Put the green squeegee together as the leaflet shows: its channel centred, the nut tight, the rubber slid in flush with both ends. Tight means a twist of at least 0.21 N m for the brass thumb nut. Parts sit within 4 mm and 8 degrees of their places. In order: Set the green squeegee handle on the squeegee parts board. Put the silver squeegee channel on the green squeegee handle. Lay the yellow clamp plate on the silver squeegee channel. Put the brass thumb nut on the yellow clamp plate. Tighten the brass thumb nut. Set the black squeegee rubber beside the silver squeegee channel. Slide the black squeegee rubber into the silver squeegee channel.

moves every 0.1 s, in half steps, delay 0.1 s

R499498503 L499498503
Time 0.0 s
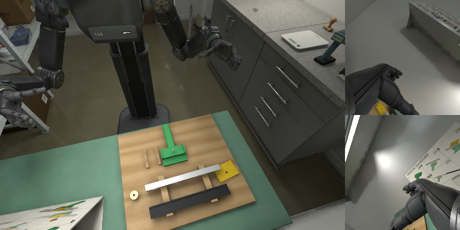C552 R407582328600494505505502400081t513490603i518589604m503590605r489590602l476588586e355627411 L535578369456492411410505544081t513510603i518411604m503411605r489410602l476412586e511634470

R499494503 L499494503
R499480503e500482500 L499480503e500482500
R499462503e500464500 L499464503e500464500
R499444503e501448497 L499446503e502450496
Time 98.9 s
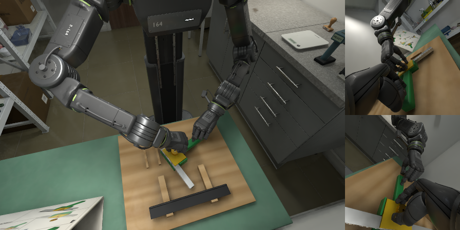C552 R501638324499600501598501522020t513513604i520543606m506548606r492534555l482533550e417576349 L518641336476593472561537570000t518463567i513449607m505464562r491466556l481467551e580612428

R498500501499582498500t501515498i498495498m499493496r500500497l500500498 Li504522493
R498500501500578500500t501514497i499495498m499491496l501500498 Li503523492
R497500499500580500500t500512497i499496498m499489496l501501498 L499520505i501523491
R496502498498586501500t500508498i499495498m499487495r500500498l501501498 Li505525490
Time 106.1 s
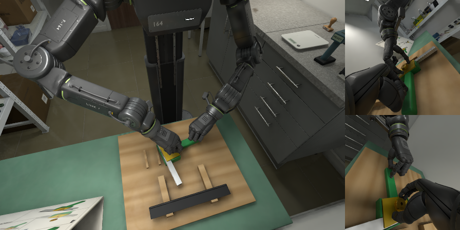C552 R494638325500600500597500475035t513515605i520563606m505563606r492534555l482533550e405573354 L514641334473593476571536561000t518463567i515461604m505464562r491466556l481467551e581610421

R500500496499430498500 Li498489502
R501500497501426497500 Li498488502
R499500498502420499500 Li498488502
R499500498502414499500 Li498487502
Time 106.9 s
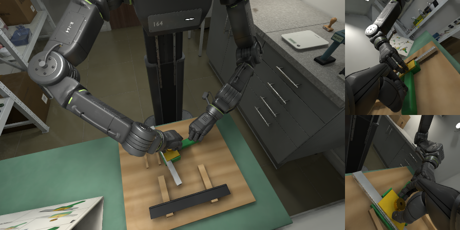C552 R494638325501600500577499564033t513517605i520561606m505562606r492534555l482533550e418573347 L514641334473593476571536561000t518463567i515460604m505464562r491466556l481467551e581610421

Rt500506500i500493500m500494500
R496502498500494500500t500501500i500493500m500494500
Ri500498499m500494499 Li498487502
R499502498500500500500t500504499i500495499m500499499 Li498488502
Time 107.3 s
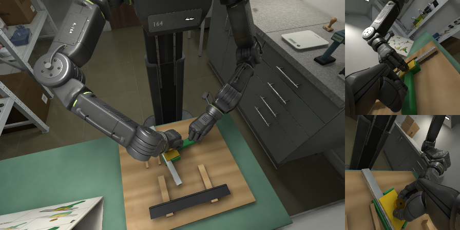C552 R494638325501600500568499573023t513520605i520555607m505555606r492534555l482533550e422574345 L514641334473593476571536561000t518463567i514458605m505464562r491466556l481467551e581610421

R498502497500526500500t500511497i499493498m500498498r500500499l501500499e481494504
R498502497500556500500t501516496i499491498m500495498r500500497l501500498 Li498490501
R496502498500582500500t501516496 Li498491501
R497502499500592500500t502516496i498490497m500494498l501500498
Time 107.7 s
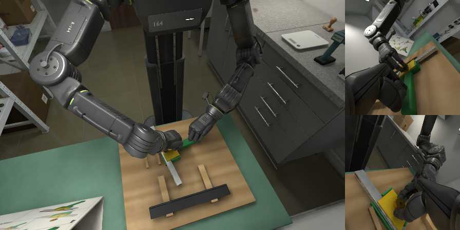C552 R494638324500600500581500559021t512522605i521555606m505555605r492534554l482533549e420573346 L514641334473593476571536561000t518463567i514455606m505464562r491466556l481467551e581610421

R497500499502592499500i498489497r500500498l500500498
R499500498502588499500m500493497r500500498e451484519 Li499492501
R499502498501580497500r500500498l500500498 Li499493501
R499502498499574498500r500500498 Li499493501
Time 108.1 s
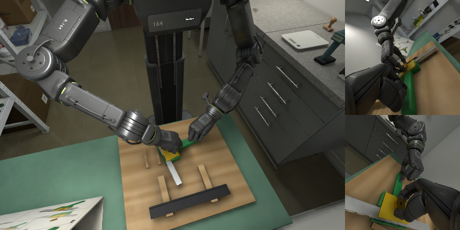C552 R494638324499600500600501509020t512522605i521554606m505555605r492534551l482533547e410571351 L514641334473593476571536561000t518463567i514455606m505464562r491466556l481467551e581610421

R499500498499570498500t504516495m500494498r500500498l500501498 Li499494501
R499500498502568499500
R499502498502572499500 Li499495500
R499502498502576499500r500501499l500501498
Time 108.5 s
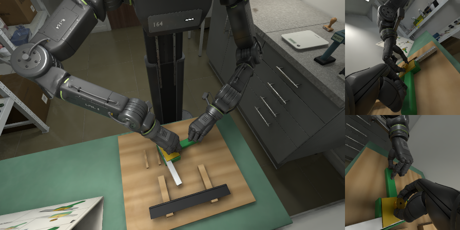C552 R494638324500600500595500468020t512522604i521554606m505555605r492534549l482534545e405571353 L514641334473593476571536561000t518463567i514456606m505464562r491466556l481467551e581610421

R499500498500584500500
R499500498500590500500
R499500498500594500500r500501499 Li499495500
R500500500498594501500
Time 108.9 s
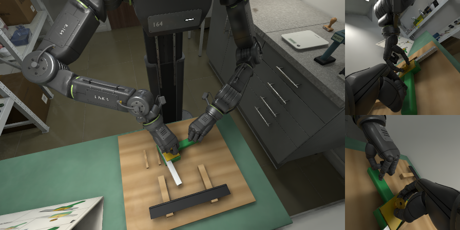C552 R494638324500600501568501427020t512522604i521554606m505555605r492534548l482535543e405579357 L514641334473593476571536561000t518463567i514456606m505464562r491466556l481467551e581610421

R500500500498572501500
R500500500498542501500 Li499496500
Rt505517496r499501499 Li499496500
Li499496500
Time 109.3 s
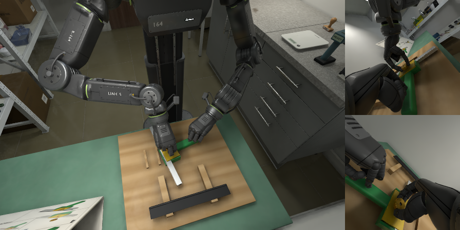C552 R494638324501600500535500406020t512521604i521554606m505555605r492535548l482535543e410587360 L514641334473593476571536561000t518463567i514456606m505464562r491466556l481467551e581610421

Li499496500
Rt504514496i498491497m500495498 Li499496500
R502502499500498500500t501506499i499496499m500498499 Li499496500
R501502497501494502500t500499500i500501500m500501500
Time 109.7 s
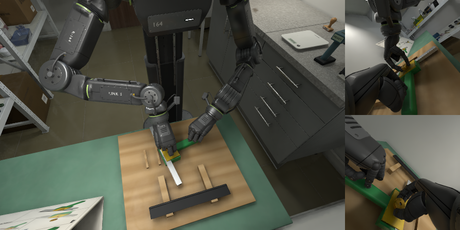C552 R494638324500600500535500406021t513521605i521554606m505555605r491536547l482535543e411587360 L514641334473593476571536561000t518463567i514457605m505464562r491466556l481467551e581610421

R502502499501470502500t500499500e484478493
R500502500503440501500t500499500i500502500m500502500 Li499497500
R499502498502418499500t500498500i500503500m500502500
R497502499502408499500t500496500i500505500m500504500r500500501
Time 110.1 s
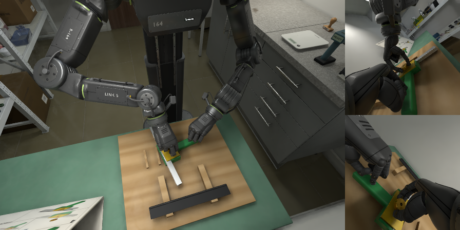C552 R495638325499600500554501416025t513519605i521556606m505557605r491536547l482535543e409584359 L514641334473593476570536561000t518463567i514456606m505464562r491466556l481467551e581610420

R498500497501410497500t500494499i499508499m500507500l500500501
R498500497501416497500t500497499m500505500r500498505l500498504
R498500497501424497500t500499500r500499503l500499503e500448472
R499498498501430497500t500501500i500501500r501498504l501498503
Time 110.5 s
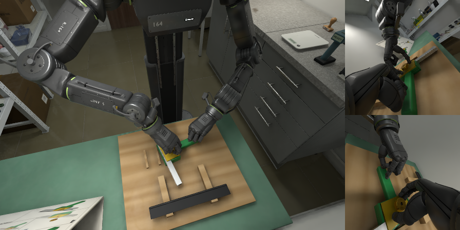C552 R494638325499600500589501454036t512514604i520564605m505563605r491535550l481534545e405576356 L514641334473593476570536561000t518463567i514457605m505464562r491466556l481467551e581610421

R498498497500432500500i500499500r501498503l501500504 Li500497500
R498498497500432500500r500499503 Li500498500
R501500497502430499500
R502500499502428499500l500500501
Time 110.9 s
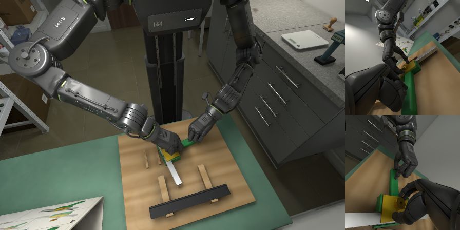C552 R494638324499600500600501494036t512515604i520563605m505563605r492533554l482533549e407569351 L514641334473593476570536561000t518463567i514457605m505464562r491466556l481467551e581610421

R502500499502420499500r500501501
R500500500502412499500
R500500500501406497500
R500498500501406497500t500502500i500498500m500498500r500500501
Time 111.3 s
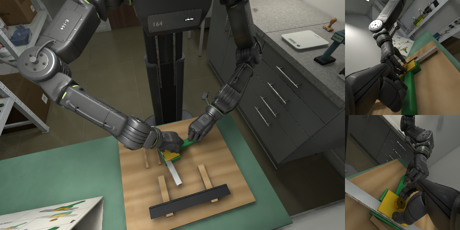C552 R494638324500600500591500541035t512515604i520563605m505563605r492534555l482533550e413570348 L514641334473593476570536561000t518463567i514457605m505464562r491466556l481467551e581610420

R502498499500430500500t500505500i500495500m500495500
R500500500500460500500i500495500
R500502500499484503500t500504500i500495500m500495500
Rt500504500i500495500m500495500
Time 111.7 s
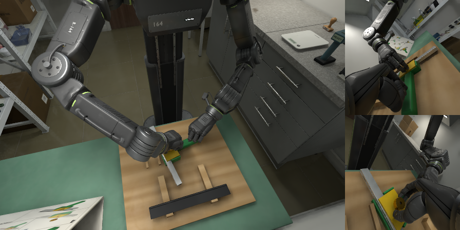C552 R494638324501600501570499572027t512519604i520559605m505558605r492534556l482533550e422572345 L514641334473593476570536561000t518463567i514457605m505464562r491466556l481467551e581610420

R499500498500498500500t500504500i500495500m500495500
R497500499500500500500t500499500i499500500m500495500
R497500499500524500500t500504499i499497499m500498499e479490503
R497502499500556500500t501510497i499494498m500496498r500500498l500500498
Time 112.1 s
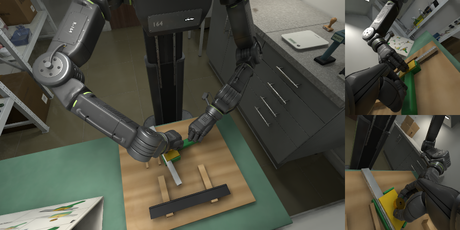C552 R495638324500600500569500572024t512520605i520557606m505555606r492534556l482533550e423572345 L514641334473593476570536561000t518463567i514457605m505464562r491466556l481467551e581610420

R497502499500582500500t502516496i499492498m500494497 Li500498500
R497500499500594500500r500500497l501500498 Li500498500
R499500498500594500500i499492498m499493497l501501498 Li500498500
R499500498500588500500r500500498 Li500498500
